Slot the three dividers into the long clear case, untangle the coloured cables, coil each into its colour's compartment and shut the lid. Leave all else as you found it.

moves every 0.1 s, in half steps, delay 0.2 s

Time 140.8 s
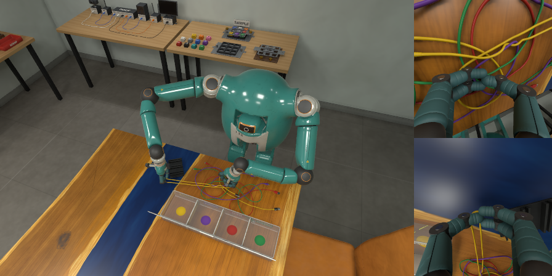C548 R426803448500600500507500600000t500492630i512501630m488503631e416712514 L512812446471594517420466550000t500506628i512498629m488498629e602766424

hold
hold
hold
R500502497499488499500
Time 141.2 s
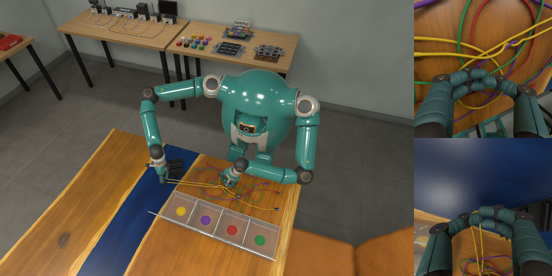C548 R426803448500600500507500600000t500492630i512501630m488503631e416712514 L512812446471594517420466550000t500506628i512498629m488498629e602766424

R501504496499474499500
R504508493500458500500e501498490
R506510491499446501500
R507510490500438500500
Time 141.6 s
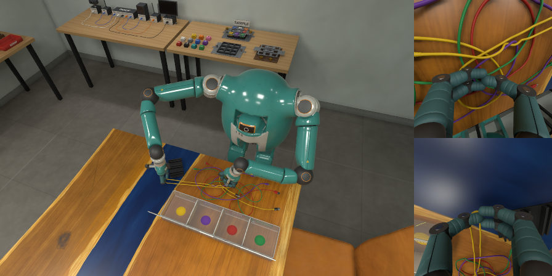C548 R427803448501600500493500600000t500492630i512501630m488503631e416713513 L512812446471594517420466550000t500506628i512498629m488498629e602766424

R507510490500434500500
R507510490500434500500
R507510490499434499500
R506510491497434500500
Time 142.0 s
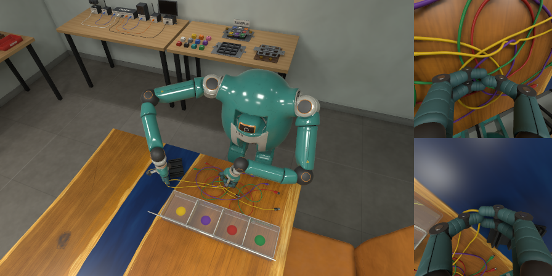C548 R428805445500600500448500585000t500492630i512501630m488503631e417714511 L512812446471594517420466550000t500506628i512498629m488498629e602766424

R506510491499436501500
R506510491500448500500
R504506493500462500500
R503504497500476500500
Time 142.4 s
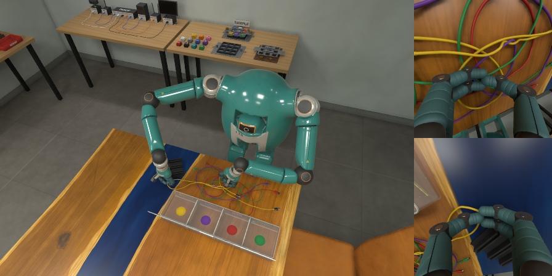C548 R430807443500600500414500551000t500492630i512501630m488503631e417716508 L512812446471594517420466550000t500506628i512498629m488498629e602766424

R501502499500488500500
hold
hold
R500500500500500500500
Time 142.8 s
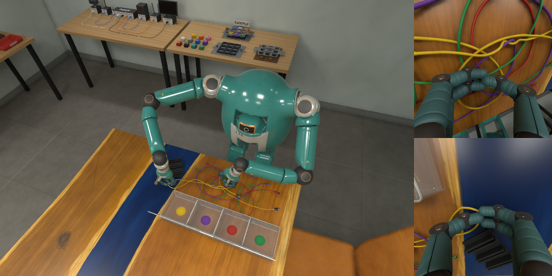C548 R430808443500600500407500537000t500492630i512501630m488503631e418717508 L512812446471594517420466550000t500506628i512498629m488498629e602766424

hold
Rt500501498i500503499m500501498
Rt500491499i500513500m500512499
Rt500484501i500520501m500519500
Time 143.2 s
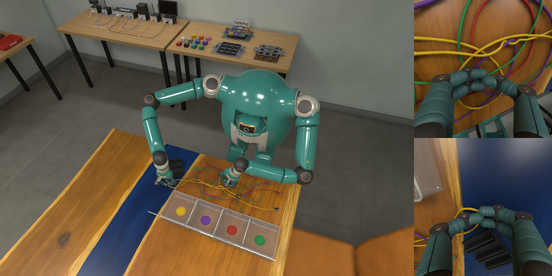C548 R430808443500600500407500537000t500492630i512502630m488503631e418717508 L512812446471594517420466550000t500506628i512498629m488498629e602766424

Rt500484502i500518501m500518501
hold
Rt500496500m500505500
Rt500499499
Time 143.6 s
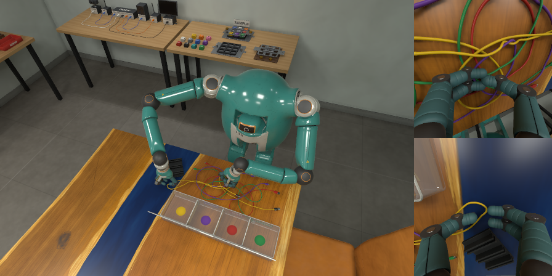C548 R430808443500600500407500537025t500478631i512520631m488520631e418717508 L512812446471594517420466550000t500506628i512498629m488498629e602766424

hold
hold
hold
hold
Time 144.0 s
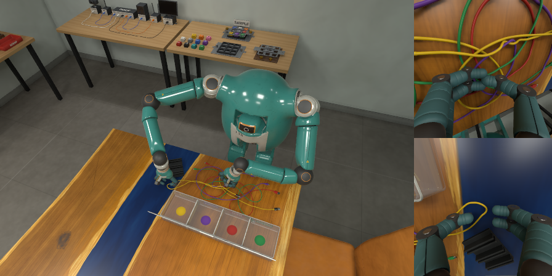C548 R430808443500600500407500537030t500476630i512523631m488523631e418717508 L512812446471594517420466550000t500506628i512498629m488498629e602766424

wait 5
R500496500
R500492500
R497486500
R499478501
R503464500
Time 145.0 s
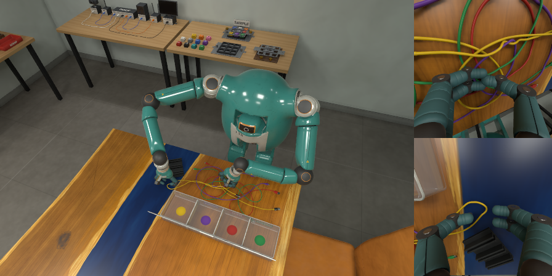C548 R430807443500600500407500537030t500476630i512523631m488523631e417716508 L512812446471594517420466550000t500506628i512498629m488498629e602766424

R507456498500502500500e499472504
R514466500500522500500e499476501
R524480501500546500500
R537496502501560499500
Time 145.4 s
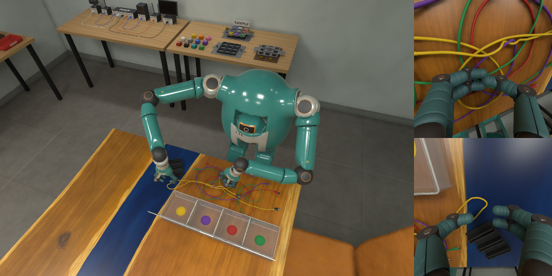C548 R431799443500600500408500540030t500476630i512523631m488523631e417711509 L512812446471594517420466550000t500506628i512498629m488498629e602766424

R542500499501570499500
R545506502501574499500
R547506501500574500500
R547504501500572500500
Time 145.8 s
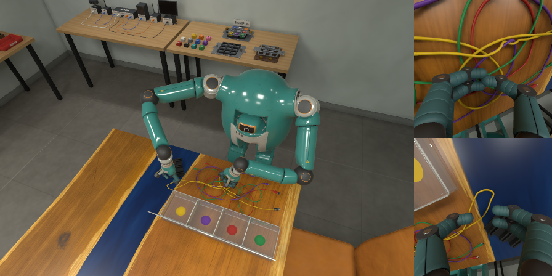C548 R440798443501600500437500578030t500476630i512523631m488523631e417712508 L512812446471594517420466550000t500506628i512498629m488498629e602766424

R545506502503572500500
R541506501503568500500
R535504501500560500500e505506486
R524502501500542500500
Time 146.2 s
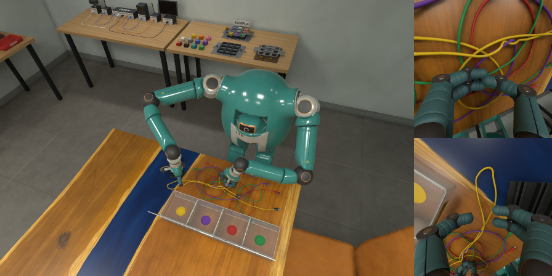C548 R450799443500600500486500599030t500476630i512523631m488523631e418715505 L512812446471594517420466550000t500506628i512498629m488498629e602766424

R514502500500522500500
R506504500500510500500
hold
hold
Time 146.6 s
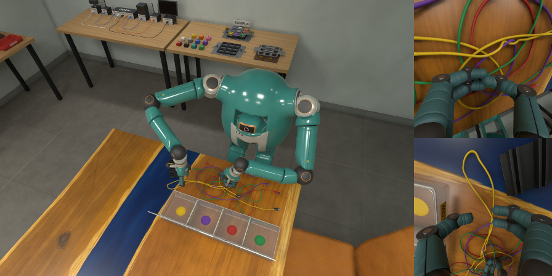C548 R455800443500600500513500599030t500476630i512523631m488523631e419715503 L512812446471594517420466550000t500506628i512498629m488498629e602766424

R500508508501510499500t500505500i500495500m500495500
R502516516501522499500t500506500
R503524523500534500500i500495500m500495500
R502530527500542500500t500500499i500499499m500499499
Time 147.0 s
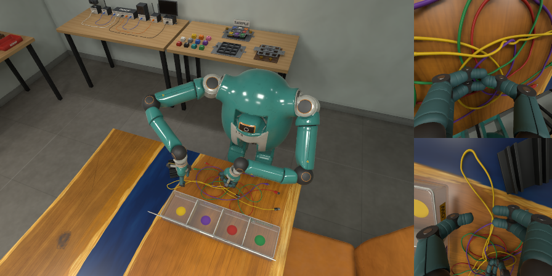C548 R455801444500600500519500598026t500478630i512521631m488521631e419716504 L512812446471594518420466550000t500506628i512498629m488498629e602766424

R500532523501534499500t500502499i500498499m500498499
R500530511500518500500t500498500i500499500m500499500
R501530504500508500500t500500499i500498500m500498500
R501526501t500501500i500499500
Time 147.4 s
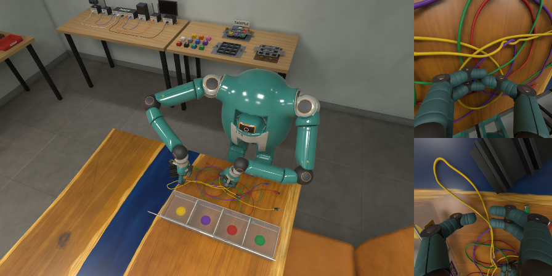C548 R455807449501600500543500590019t500481629i512517630m488518630e418720507 L512812446471594517420466550000t500506628i512498629m488498629e602766424

R500516500
hold
hold
hold
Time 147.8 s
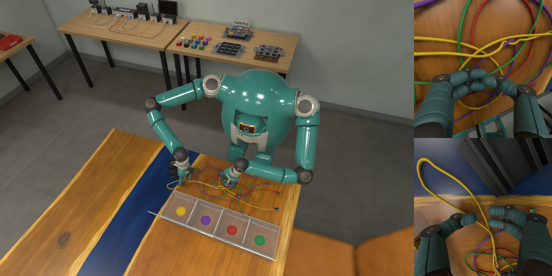C548 R455812450501600500545500589018t500482629i512516630m488516630e419722506 L512812446471594517420466550000t500506628i512498629m488498629e602766424

R500502500
R499504499
R499508499
R500508500
R500508500
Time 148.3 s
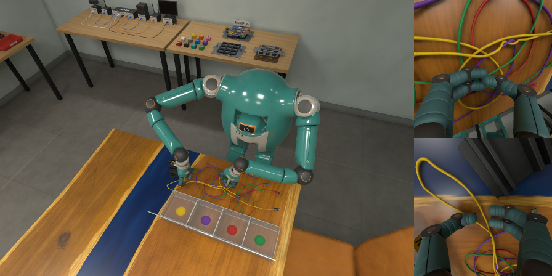C548 R455812449500600500545500589017t500482629i512516630m488516630e419723506 L512812446471594517420466550000t500506628i512498629m488498629e602766424

R500510500t500500501
R500500500
hold
hold
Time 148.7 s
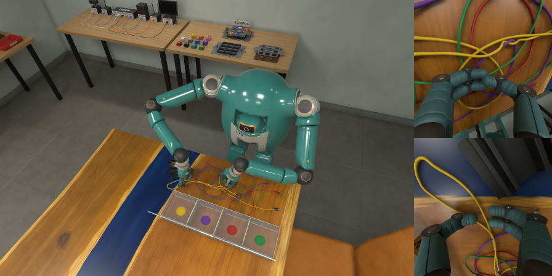C548 R455813449500600500545500589017t500483629i512516630m488516630e419723506 L512812446471594517420466550000t500506628i512498629m488498629e602766424

Rt500500501
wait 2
Rt500504501i500496500m500496500
R500502503
R500502503t500504500i500496500m500495500
Rt500504499i500496500m500495500
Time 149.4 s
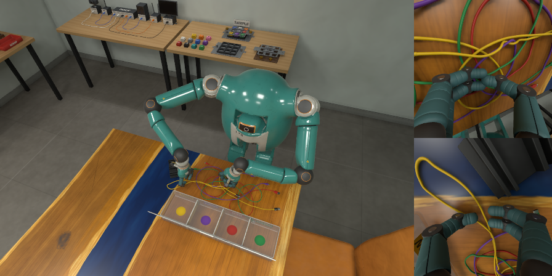C548 R455813449500600500545500589012t500485630i512514630m488514630e419723506 L512812446471594517420466550000t500506628i512498629m488498629e602766424

Rt500504499i500496500m500495500
Rt500504500i500496500m500495500
Rt500503500i500495500m500495500
R500502500t500504500m500495500
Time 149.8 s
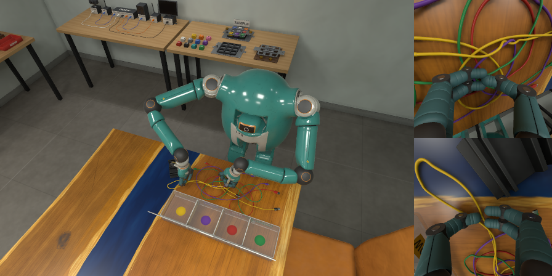C548 R455813450500600500545500589003t500489629i512509630m488508630e419723506 L512812446471594517420466550000t500506628i512498629m488498629e602766424

Rt500504500i500495500m500495500
Rt500504500i500495500m500495500
R500504500t500499500i500495500m500495500
Rt500501499i500499499m500499499
